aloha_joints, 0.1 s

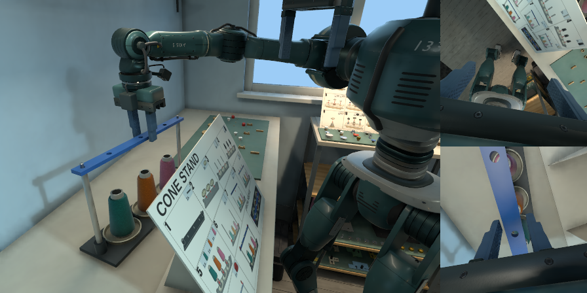R joints 95 23 -96 47 -85 94 162, 615 -239 1053, -4 -4 -100, -67 74 0, 38. L joints 127 13 -89 92 -53 98 -98, 352 -9 1257, 0 0 -100, 0 -100 0, 110. Torso joints 454. Base. Camera 689 363 1295, -38 -82 -42, -91 41 3
[2.216, 0.235, -1.549, 1.613, -0.932, 1.703, -1.712, 1.00, 1.665, 0.408, -1.671, 0.826, -1.480, 1.638, 2.820, 0.34, 0.454, 0.000, 0.000, 0.000]

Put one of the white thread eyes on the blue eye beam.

[2.216, 0.236, -1.549, 1.614, -0.932, 1.703, -1.712, 1.00, 1.684, 0.410, -1.667, 0.827, -1.476, 1.659, 2.819, 0.34, 0.454, 0.000, 0.000, 0.000]
